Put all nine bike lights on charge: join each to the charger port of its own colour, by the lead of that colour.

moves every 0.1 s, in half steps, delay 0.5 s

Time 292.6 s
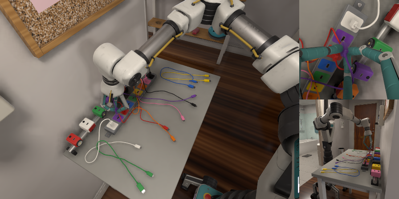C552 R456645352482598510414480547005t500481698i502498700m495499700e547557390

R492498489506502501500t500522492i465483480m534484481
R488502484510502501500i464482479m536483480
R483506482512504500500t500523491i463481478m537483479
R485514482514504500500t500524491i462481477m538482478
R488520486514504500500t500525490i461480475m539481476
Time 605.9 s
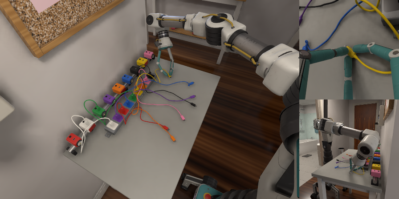C552 R522666428515576436460563566010t500493700i513507699m489504699e565585402

R503498493t500507497i485494494m515494494
Rt500505498
Rt500505499
hold
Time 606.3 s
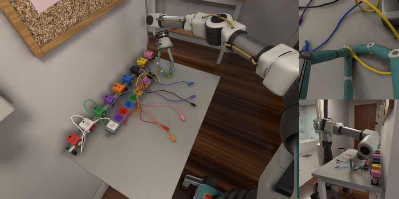C552 R522666428515576436460564566006t500496698i512506699m490503698e565585402

hold
Ri484496495m516494494
hold
hold
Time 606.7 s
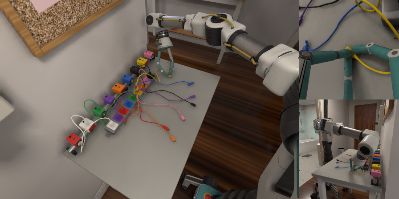C552 R522666428515576436460564566003t500499697i511505698m490503698e565586402

hold
R503500493503512492500
R503502495506524483500
R501502496509532476500t500504499i483496494
R501502496509532476500e492498497
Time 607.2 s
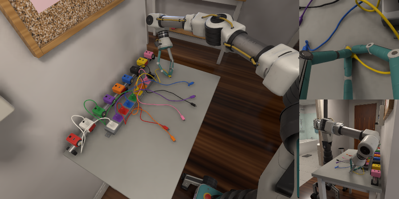C552 R522666428515575436460564566003t500499697i511506699m490503698e565586402

R501498496510518484500
R501494494509502493500
R501492492512486500500
R501490492515476504500t500504499i483498494m517495494
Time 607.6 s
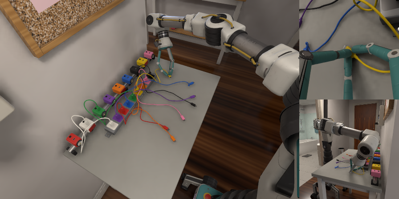C552 R522666428514576436466564569003t500499697i511506699m491503698e565586402

R501490490519470505500t500507497i484496494
R501490490521464507500m515498495
R501488490522462509500i489492495m514497495
R503484490520460511500t500505498
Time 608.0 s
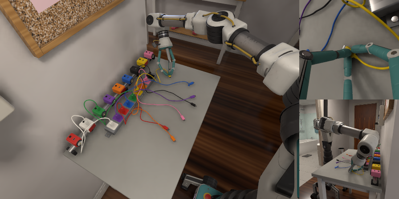C552 R522666428515577438482563575003t500498697i511505699m490502698e566583402

R507472493518464512500t500503499i492492496m512498496
R511460494516468510500t500501500i494495498m509499497e541470506
R512458496516468512500i493497498e541470506
R508464497516464514500m510498496
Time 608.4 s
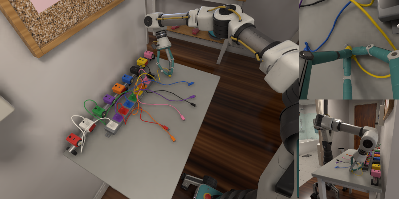C552 R522665428522583449468555577001t500500697i508508698m490501698e572578404

R504474497516462516500t500503499i491498497m511497496
R500480498516460516500t500504498i489497496m513496495
R496484499514460516500t500505498i488496496m513495495
R494484499515458518500i488496495
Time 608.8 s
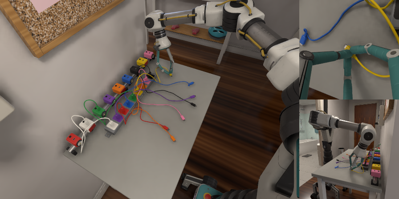C552 R523662428526590464448544573000t500501696i509502697m491502699e581573406

R492486499513458518500
R494488501511460521500t500496501i498502499m504501499
R492490501509460521500t500496502i499502500m503502499
R492492501509460521500
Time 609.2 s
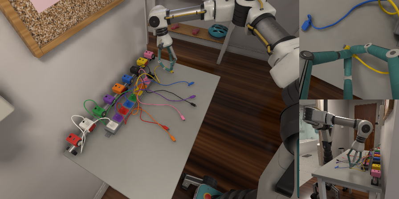C552 R524658430524595479429532563000t500501697i509502698m491502698e589569407

R490492501509460523500t500499501i497501500m504500499
R490494501507460523500t500499502i498501501m503500501
R492494501505460523500i498500501
R492496501503458524500i497499501m504499501e542504496
